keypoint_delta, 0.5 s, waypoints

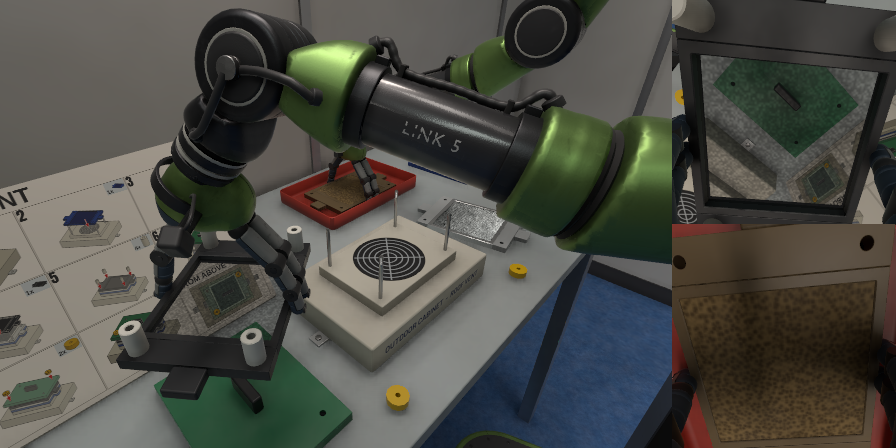R 18 450 893, 1 100 1, 68 0 -74, 126, tips 0 -78 144, 12 75 145, -12 75 145. L -127 276 318, 0 100 0, -99 0 12, 126, tips 0 76 144, 12 -77 145, -12 -77 145. Base. Camera 467, -2 53 85, 100 4 0

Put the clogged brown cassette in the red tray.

R501505499502500497496502504t500507503i500493503m500493503 L500499500505501499496501500t500470508i500526507m500525507 B500500500
